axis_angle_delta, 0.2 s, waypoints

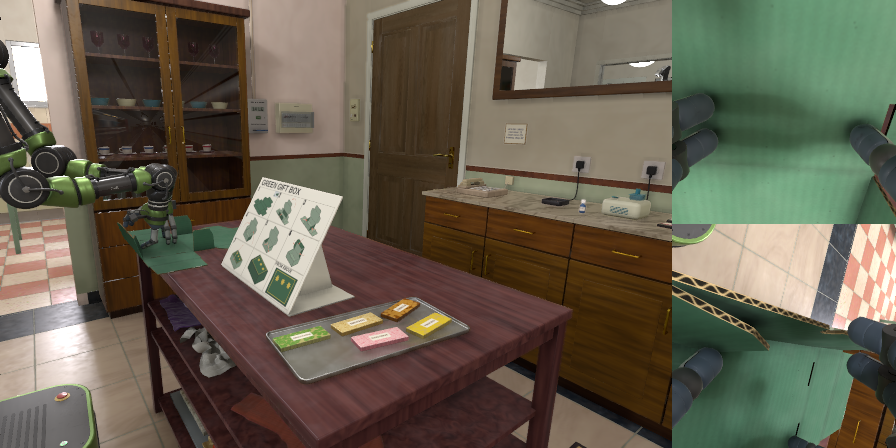R 434 -31 68, -41 65 -65, -34 55 76, 73, tips 0 -46 145, 12 45 147, -12 45 147. L 547 64 19, 4 0 -100, -2 100 0, 79, tips 0 48 146, 12 -48 146, -12 -47 146. Base. Camera 252 -1503 431, 54 81 -24, 84 -55 1

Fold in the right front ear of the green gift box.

right position: 2.3 -0.8 0.4; rotation: 0.00 0.01 -1.00 6.5; gripper: 7.5; thumb: 0.0 -0.1 0.0; index: 0.0 0.0 0.0; middle: 0.0 0.0 0.0
left position: -0.3 0.2 -1.1; rotation: 0.61 0.78 -0.13 0.3; gripper: 7.8; thumb: 0.0 0.0 0.1; index: 0.0 0.1 0.1; middle: 0.0 0.0 0.1
base: 0.0 0.0 0.0
